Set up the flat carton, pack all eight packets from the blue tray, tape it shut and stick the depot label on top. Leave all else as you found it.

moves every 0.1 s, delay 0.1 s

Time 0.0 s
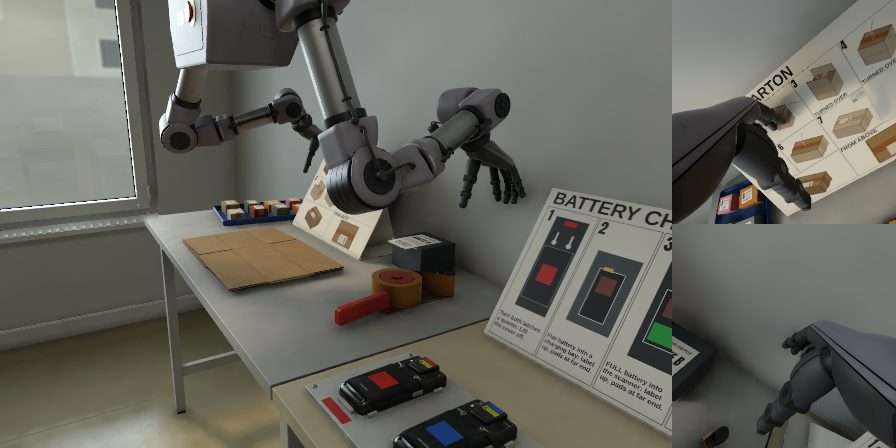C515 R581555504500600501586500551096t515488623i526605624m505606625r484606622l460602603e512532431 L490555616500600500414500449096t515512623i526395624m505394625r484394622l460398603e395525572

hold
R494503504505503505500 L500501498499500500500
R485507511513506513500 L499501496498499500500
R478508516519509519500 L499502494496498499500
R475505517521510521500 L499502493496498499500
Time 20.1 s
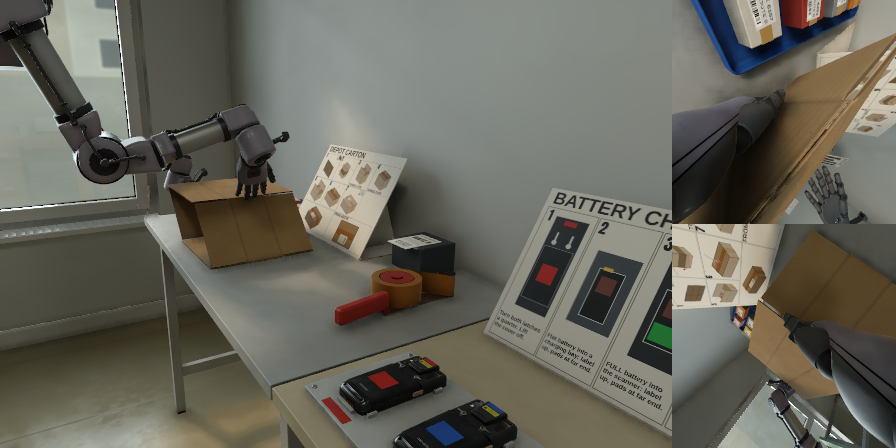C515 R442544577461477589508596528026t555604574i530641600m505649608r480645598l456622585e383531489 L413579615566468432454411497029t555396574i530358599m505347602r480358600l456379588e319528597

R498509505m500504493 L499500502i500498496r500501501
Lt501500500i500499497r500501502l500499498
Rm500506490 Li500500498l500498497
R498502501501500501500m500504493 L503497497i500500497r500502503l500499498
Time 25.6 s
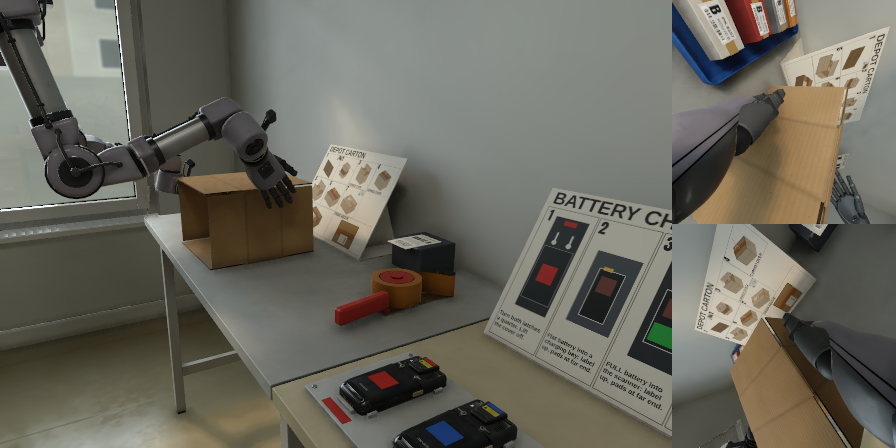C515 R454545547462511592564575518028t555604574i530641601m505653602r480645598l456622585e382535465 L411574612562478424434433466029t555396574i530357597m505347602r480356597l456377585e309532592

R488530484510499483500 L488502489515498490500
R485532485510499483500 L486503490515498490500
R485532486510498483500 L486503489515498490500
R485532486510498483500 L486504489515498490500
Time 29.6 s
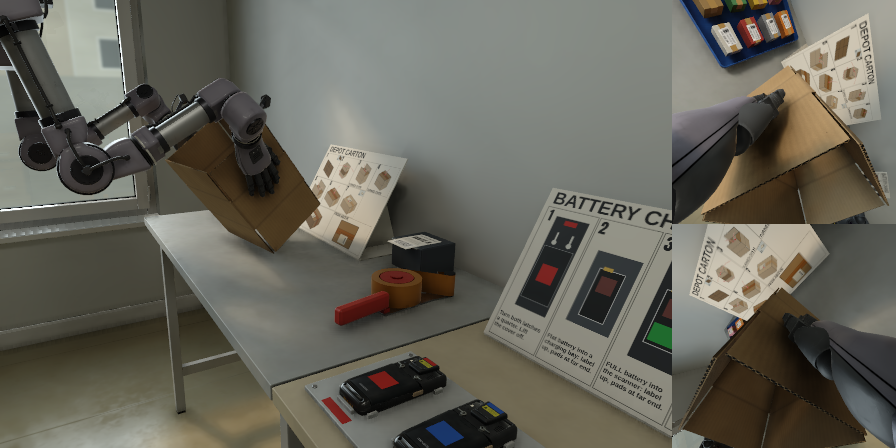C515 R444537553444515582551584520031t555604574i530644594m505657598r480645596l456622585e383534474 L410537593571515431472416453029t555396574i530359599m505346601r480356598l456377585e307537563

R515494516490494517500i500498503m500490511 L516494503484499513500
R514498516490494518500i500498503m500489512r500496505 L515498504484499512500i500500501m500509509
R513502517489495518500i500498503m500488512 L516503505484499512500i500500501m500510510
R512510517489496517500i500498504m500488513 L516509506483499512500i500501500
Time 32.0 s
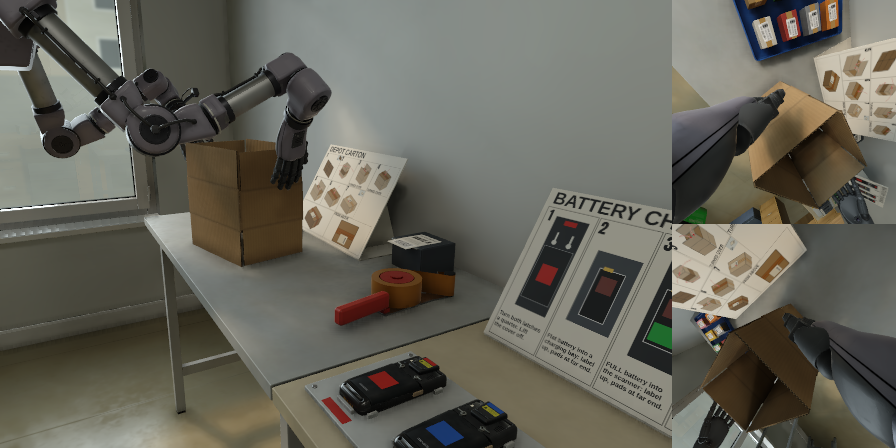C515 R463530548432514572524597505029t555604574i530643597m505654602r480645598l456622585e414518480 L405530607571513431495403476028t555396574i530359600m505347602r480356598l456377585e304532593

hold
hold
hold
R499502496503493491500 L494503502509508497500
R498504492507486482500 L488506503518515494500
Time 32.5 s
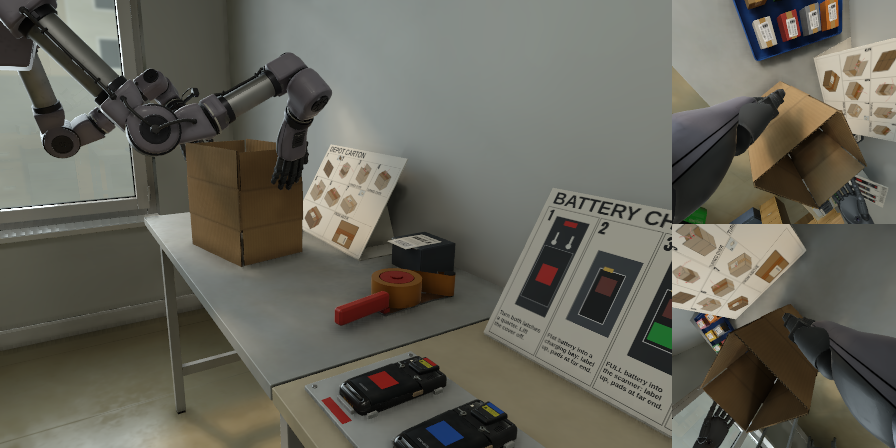C515 R463530548432514572524597505029t555604574i530643597m505654602r480645598l456622585e414517480 L405530607571513431495403476028t555396574i530359600m505347602r480356598l456377585e304532593

R498506490508482478500 L485508503522519492500
R498506490508482478500 L486509502522520492500
R498506491508481478500 L487509502521521492500
R497506491508481479500 L489508502520520492500
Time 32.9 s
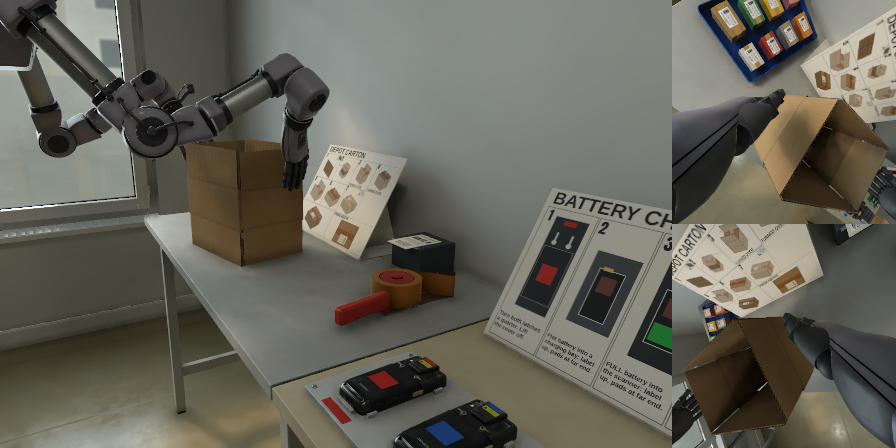C515 R462533544423527558547585522029t555604574i530643597m505654602r480645598l456622585e413519478 L400534607555528421477414454028t555396574i530359600m505347602r480356598l456377585e301531594

R498505491508481479500 L489508502520520492500
R499506490507480479500 L490508501520521492500
R499507489507480479500 L490508501520521492500
R499506490507480480500 L492507501520521492500
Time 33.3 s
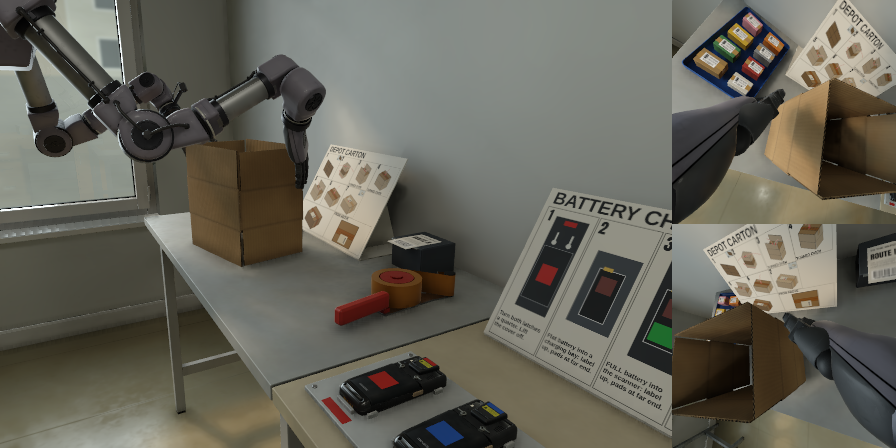C515 R461536539421546540561565546029t555604574i530643597m505654602r480645598l456622585e411520477 L394538608536546419453434442028t555396574i530359600m505347602r480356598l456377585e298531594

R500506490507480480500 L492507501520521492500
R501507491507479479500 L493507501520522491500
R501508491507479479500 L493507501519522491500
R500507492506479480500 L493507502519521492500
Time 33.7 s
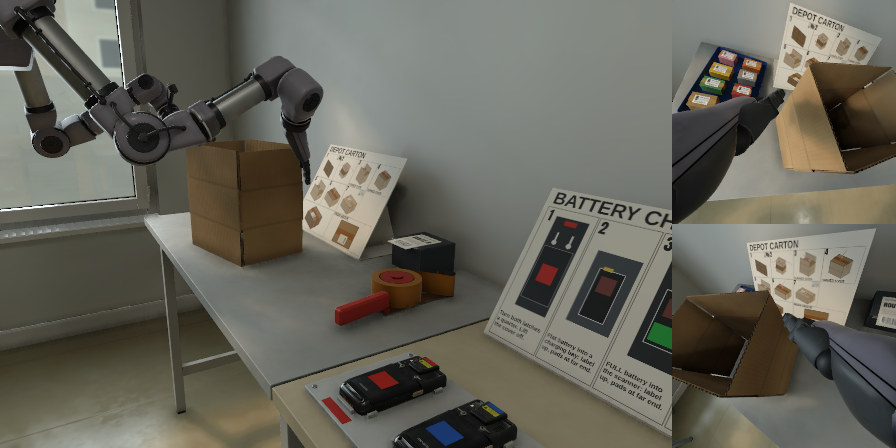C515 R462539534428565524560541569029t555604574i530643597m505654602r480645598l456622585e410521474 L391542609519565426429457444028t555396574i530359600m505347602r480356598l456377585e297531593

R501507492506479480500 L494507502520521492500
R502507492506479480500 L495506503520521492500
R503507492506479480500 L495506503520521493500
R504507492505479479500 L494506504520522493500
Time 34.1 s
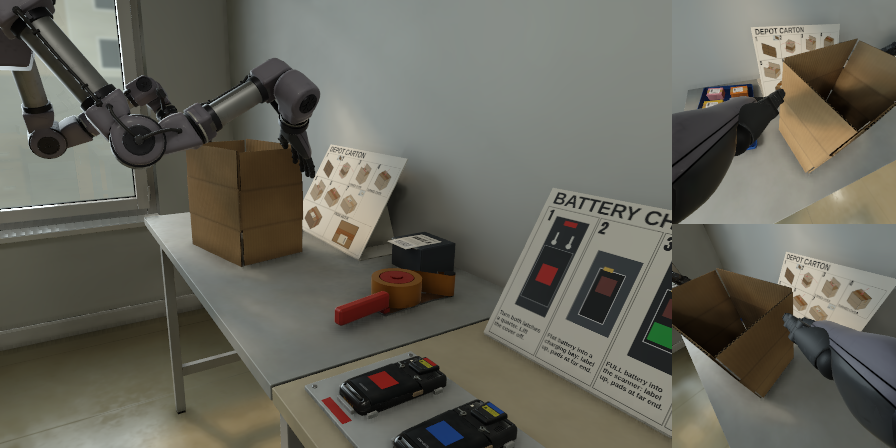C515 R463543531444582511545519587029t555604574i530643597m505654602r480645598l456622585e409522473 L388545610507582443411480460028t555396574i530359600m505347602r480356598l456377585e296532591

R504506493505479480500 L495505504519521493500
R504506494505479480500 L495505505520521493500
R504506494504479480500 L495504505520521494500
R505506494504479479500 L495503506521521494500
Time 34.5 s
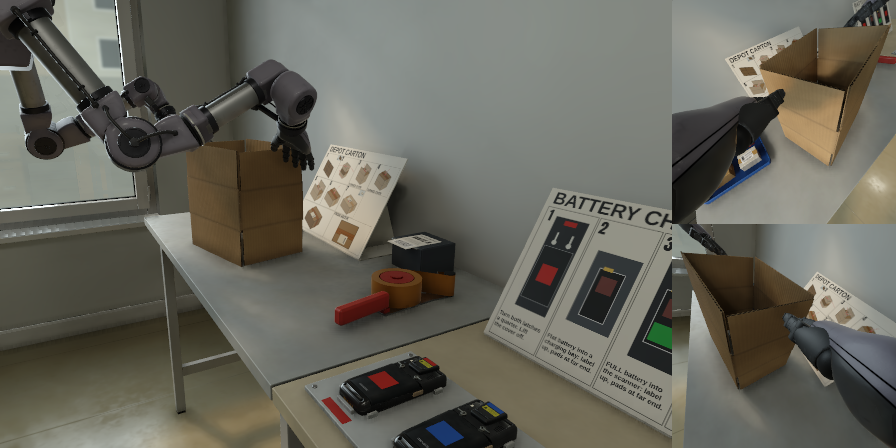C515 R465546528467594505519502598029t555604574i530643597m505654602r480645598l456622585e408523471 L385548613503594467401498485028t555396574i530359600m505347602r480356598l456377585e294532590

R505506494504479479500 L494502507521521495500
R505505495503481480500 L494502506519519495500
R504503497502488487500 L496501504512513497500
L499500502505505499500
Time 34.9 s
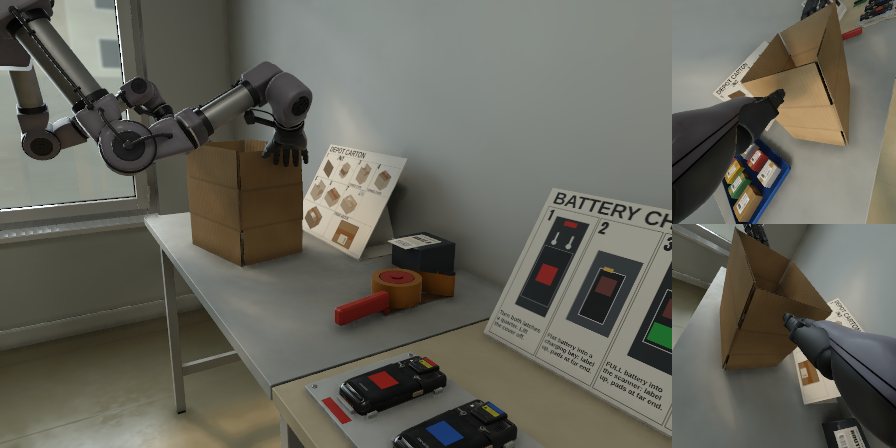C515 R469549525496600504489495599029t555604574i530643597m505654602r480645598l456622585e406525469 L383549617505600495401505515028t555396574i530359600m505347602r480356598l456377585e292532588

hold
R500500500500500500500
hold
R499500500 L500500499
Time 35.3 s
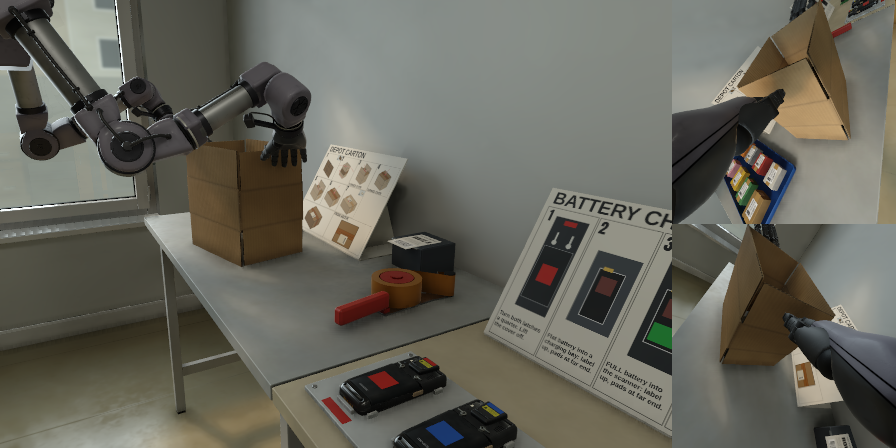C515 R469549525499600505485495599029t555604574i530643597m505654602r480645598l456622585e405525469 L383549617505600499402505520028t555396574i530359600m505347602r480356598l456377585e292532588

R495497502 L505497494
R490496505 L511495488500501500500
R482498516500499500500 L519496482500502499500
R477503526500496500500 L524500479499504499500
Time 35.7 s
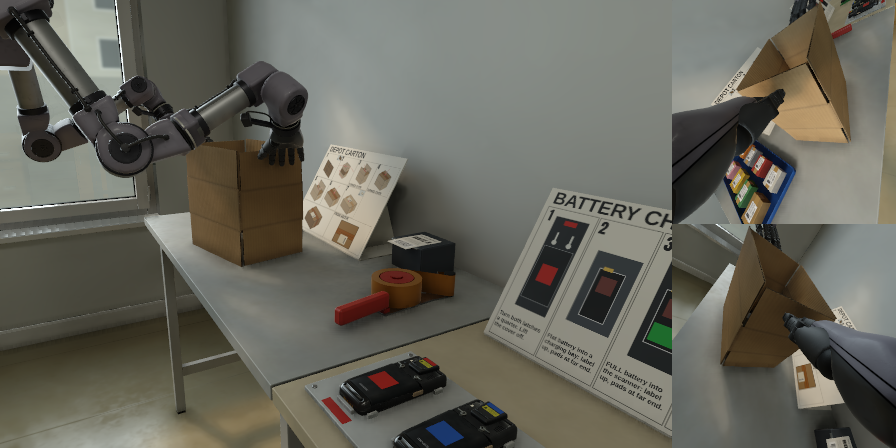C515 R467548526499600505485495599029t555604574i530643597m505654602r480645598l456622585e404526469 L385548615505600499402505520028t555396574i530359600m505347602r480356598l456377585e296534584

R478512527500492500500 L527508483499509496500
R483521522500489501500 L528516490498515494500
R490527515501487501500 L526524495497518492500
R496530510500487500500 L524528498496518492500i501496494
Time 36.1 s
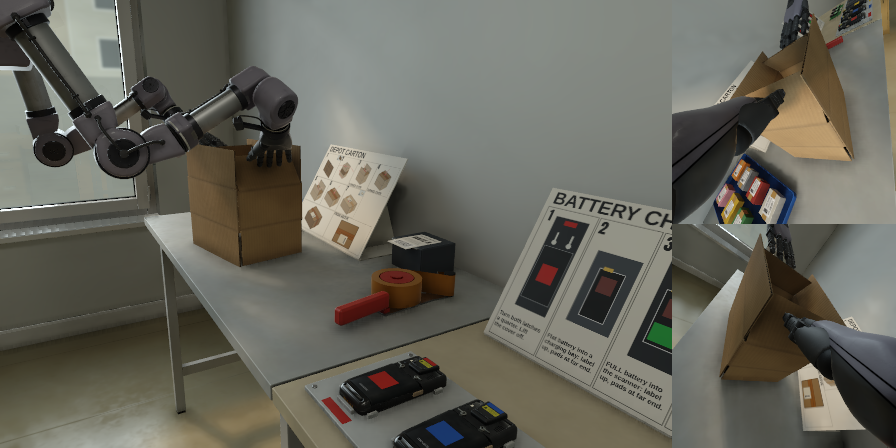C515 R459552535499600506477494597029t555604574i530643597m505654601r480645598l456622585e398528479 L395551609510599497406511532027t555396574i530360602m505347602r480356598l456377585e309536576

R502529504500487500500 L522532500496517493500i501496494
R504527500499487500500m500497503 L522532501497517494500i500496494
R503518498499491500500m500496505 L526523492498514496500i500497494
L531512481499511499500
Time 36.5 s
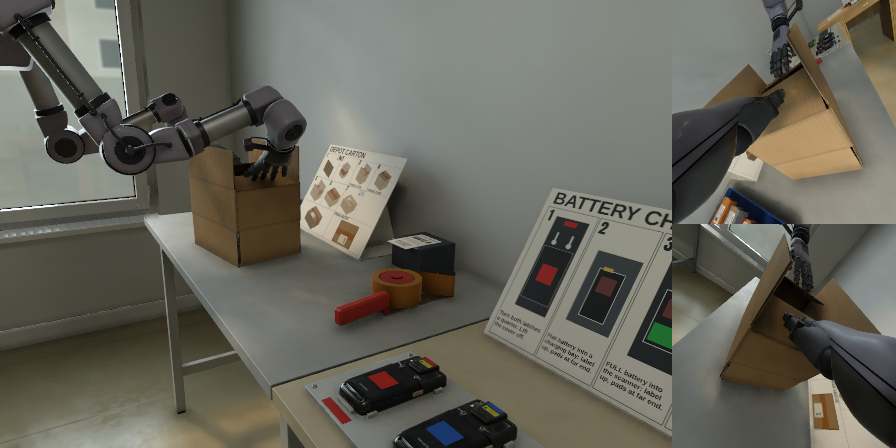C515 R459562538497600508461492592031t555604574i530644596m505657598r480645598l456622585e400526482 L405562608519597488418523552029t555396574i530358599m505346601r480356598l456377585e314534582

R500504497m500496505 L534505474500509501500i500499496m500501502
Rm500495506 L533503474501508501500i500500501
Rr500499500 L534503474501508501500m500502502r500501501
Rm500494507 L533503474501508501500m500501501r500501502l500499499
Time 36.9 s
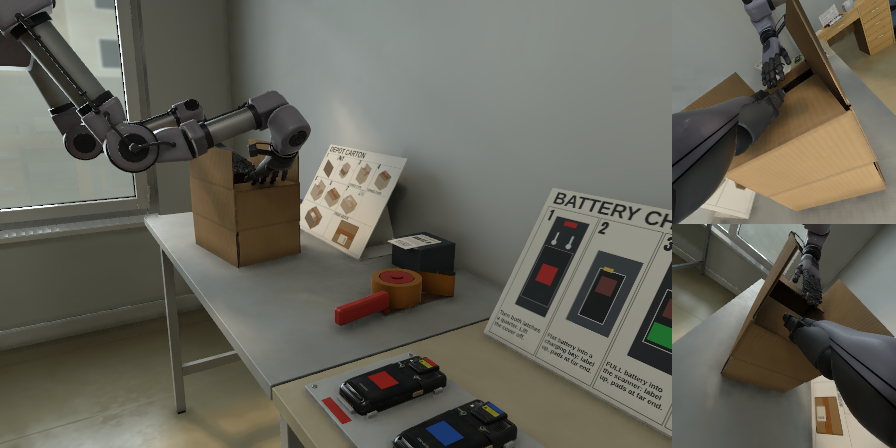C515 R460564538497600508458491591031t555604574i530644596m505656599r480645597l456622585e401525483 L418565600519597483427525563030t555396574i531355594m505346602r480354596l456377585e330532577

Rm500493507r500500499 L532505475500507501500
R501500496m500493508r500499500 L529508478500507499500t499500500i500501501m500499499l500501500
R508486488500500500500m500492508r500500501 L518515486498504498500l500501501
R514470480503500501500m500493508 L508520493497501497500t499499500l500501501
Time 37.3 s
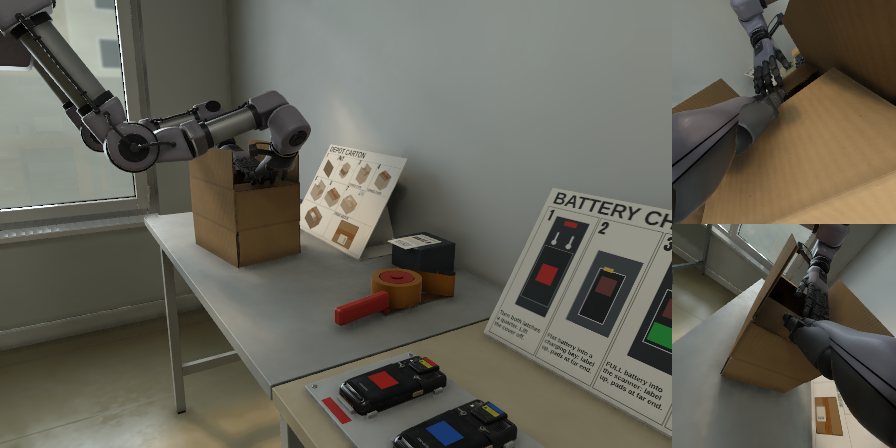C515 R460564538497600508458492590030t555604574i530643597m505655600r480645597l456622585e402525483 L432567590517597481434525571030t555396574i530356597m505347602r480355598l456377584e344526572

R509457483507501503500m500498502 L501517497r500499499
R497453492509502504500m500504496 Lm500502502
R483456500510503505500m500505495 Lt500500501m500503503r500501500
R473462504510502505500 Lt501501501m500503504r500501500
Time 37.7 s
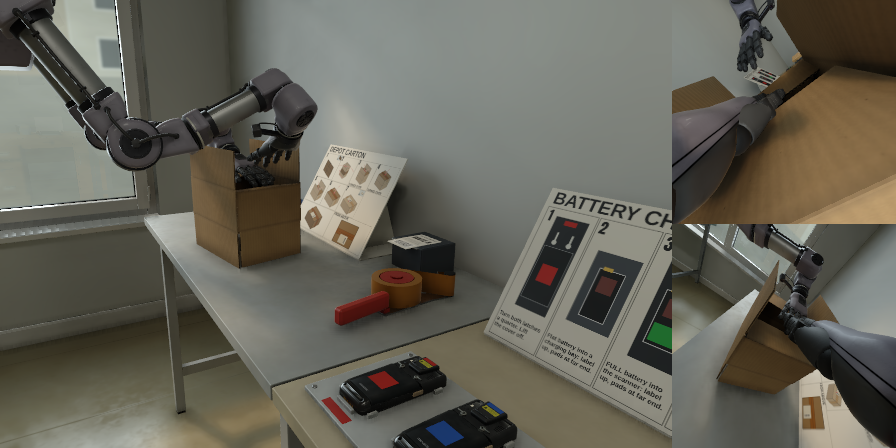C515 R463548533494599516460483590027t555604574i530643597m505649606r480645598l456622585e407524473 L434572588520595478436530571030t555396574i530357597m505345599r480354597l456378585e345526573

R462477504509502505500 Lt501501501r500501500
R454493502508502504500 Lm500503504
R448505501507501504500 Lt501500500
R447510500507501504500
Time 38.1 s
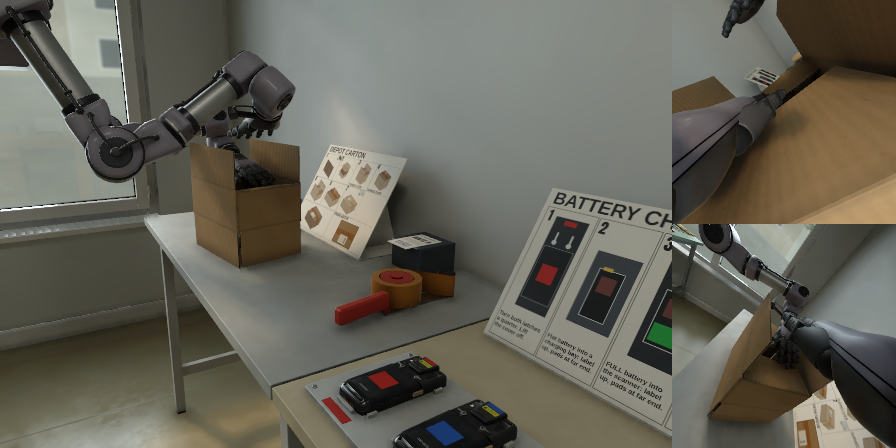C515 R448538534490595528464470588029t555604574i530643597m505653602r480645598l456622585e400528464 L434572588520595478436530571031t556396575i530357597m505345600r480356597l456378585e345526573

R449511501506501503500 Lm500503504
R452510500506501503500 Lm500504504
R468506501 Lm500505505
Lt500500499
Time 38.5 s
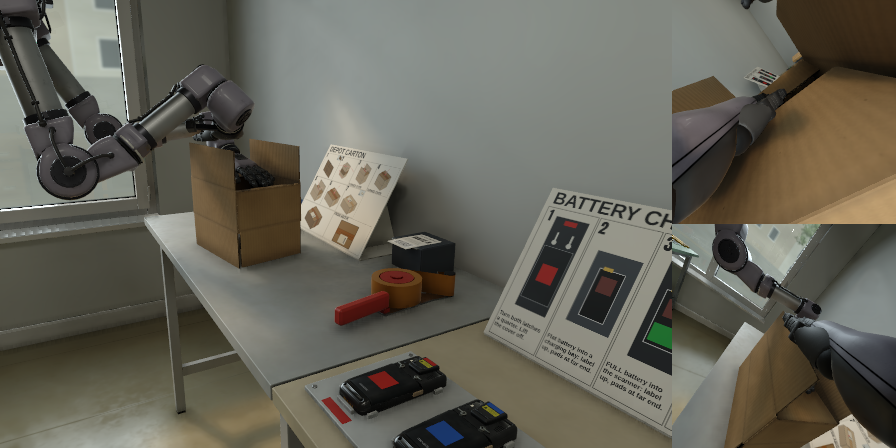C515 R427542535486592537467461586029t555604574i530643597m505653602r480645598l456622585e381535458 L434572588520595478436530571030t556396575i530357597m505345601r480356597l456378585e345526573

R500500500 Lt500500499
hold
Lt499500500m500504505
Lt501500500
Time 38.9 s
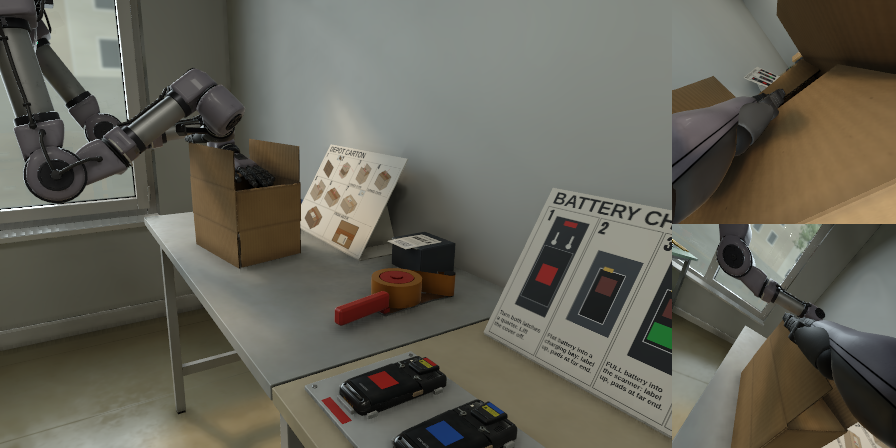C515 R425542535486592538467460585029t555604574i530643597m505653602r480645598l456622585e378535457 L434572588520595478436530571030t555396574i530357597m505346601r480356597l456378585e345526573

R499500500 Lt502501500
R498501500 Lm500505505
Lt499500501
Lt500500501
R500500500 Lt498499501
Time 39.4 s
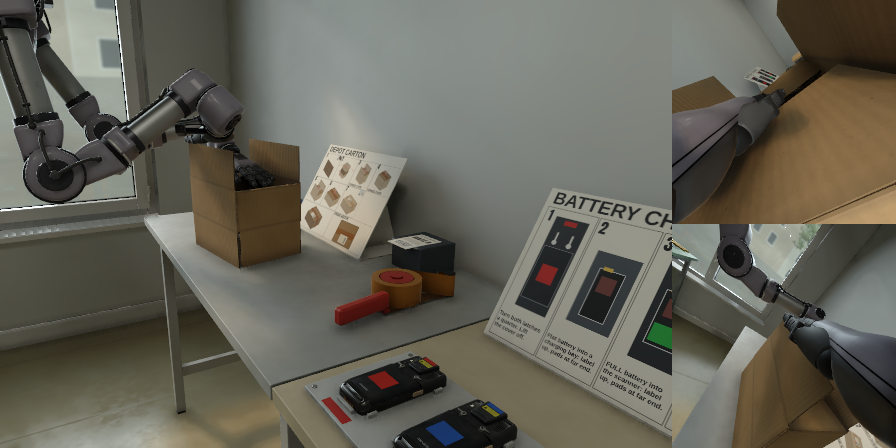C515 R424542535486592538467460585029t555604574i530643597m505653602r480645598l456622585e378536458 L434572588520595478436530571030t556396574i530357597m505347602r480356597l456378585e345526573

Lt499499500
R497506500500502500500
R493516500500505500500 Lt501500500m500504505
R491521500500506500500
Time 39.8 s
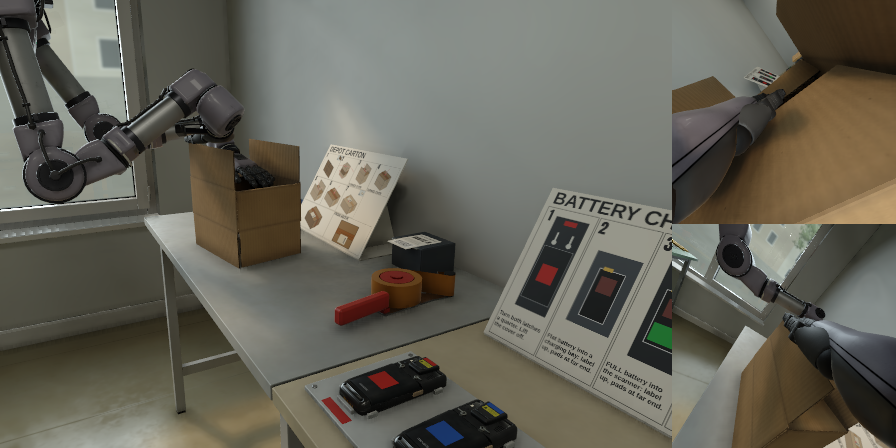C515 R424543535486592538468460586029t555604574i530643597m505653602r480645598l456622585e377536458 L434572588520595478436530571029t555396574i530357597m505347602r480356597l456378585e345526573

R495517500
R503510503500501500500r500500499
R511506508 Lt498499500
R515505512r500497504 Lm500504504
